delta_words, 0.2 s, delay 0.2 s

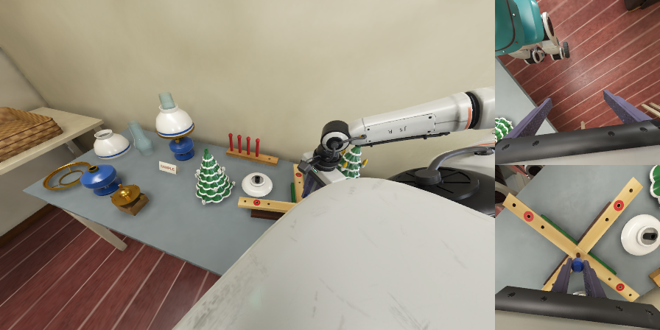R 215 482 342, 0 100 0, -38 0 93, 27. L -374 246 -138, 0 100 0, -70 0 -72, 128. Base. Head -46 43. Camera 607, 0 68 73, 100 0 0

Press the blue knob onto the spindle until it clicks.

R left 11 down 15 near 4 tipaway 0 close 27 L right 0 B500500500
